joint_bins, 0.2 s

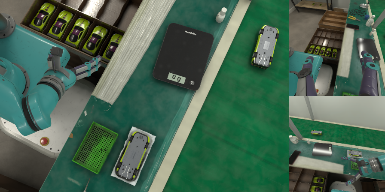R joints 8 -2 123 17 100 -70, 290 136 289, -14 76 -63, 97 23 5, 106, tips 0 -63 122, 10 62 123, -10 62 123. Torso joints 480. Camera 573 -16 1047, -10 18 -98, 90 44 -1

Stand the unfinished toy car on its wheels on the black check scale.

128 128 128 128 128 128 255 128 128 128 128 128 128 128 128 128 128
